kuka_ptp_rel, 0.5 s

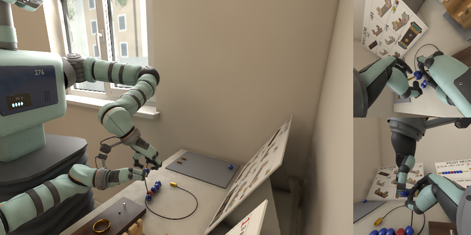R joints 22 17 -66 99 -48 -72 159, 432 42 895, 70 60 -39, 70 -48 53, 0, tips 15 31 90, 16 42 92, 6 37 53. L joints 84 32 -92 109 87 -114 138, 426 66 909, -12 26 -96, -99 -11 9, 14, tips 15 -20 90, 15 -57 91, 5 -37 57. Torso joints 292. Base. Camera 658 -462 1242, -24 93 -27, 97 24 0

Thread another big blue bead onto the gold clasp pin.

R: PTP_REL {A1 0.02, A2 -0.07, A3 -0.02, A4 -0.04, A5 0.01, A6 -0.03, A7 -0.04}
L: PTP_REL {A1 6.11, A2 -8.13, A3 -6.05, A4 -7.37, A5 12.16, A6 -9.79, A7 -0.24}
L: GRIP(14.9)
L: SET_index({index_x -1.0, index_y -1.0, index_z 1.0})
L: SET_middle({middle_x 0.0, middle_y 0.9, middle_z 2.8})
